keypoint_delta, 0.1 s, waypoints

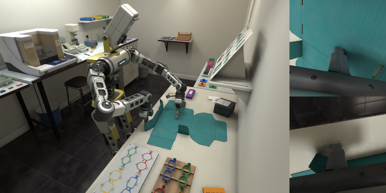R -2 712 926, 2 100 5, 36 -5 93, 0. L 212 721 1008, -18 82 -55, 29 58 77, 0. Base. Camera 736, -1 48 88, 100 2 0

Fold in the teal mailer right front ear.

R500505474502501501502501501 L495517498498503505498504505 B500500500
